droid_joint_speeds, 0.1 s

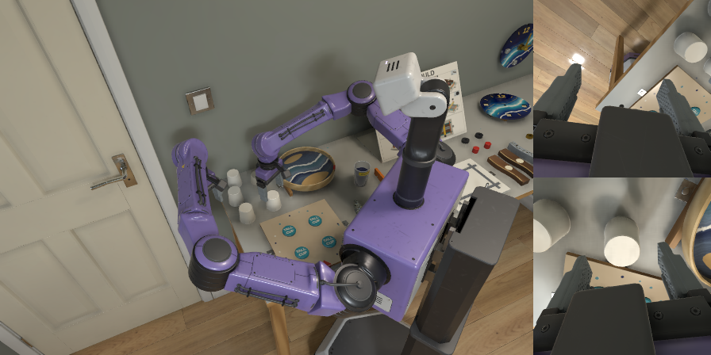R joints 109 22 66 88 -44 -89 86, 526 -62 906, 0 0 -100, -1 -100 0, 82. L joints 116 36 73 80 -32 -113 75, 567 196 1032, 0 0 -100, -6 -100 0, 94. Torso joints 696. Base. Camera -95 627 1842, 49 -53 -69, -79 -61 -10

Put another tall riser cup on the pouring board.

[-0.31, 0.01, 0.01, -0.02, -0.33, 0.22, -0.04, 0.26, 0.02, 0.00, 0.00, 0.00, 0.02, -0.01, 0.01, 0.00, -0.006, 0.000, 0.000, 0.00]
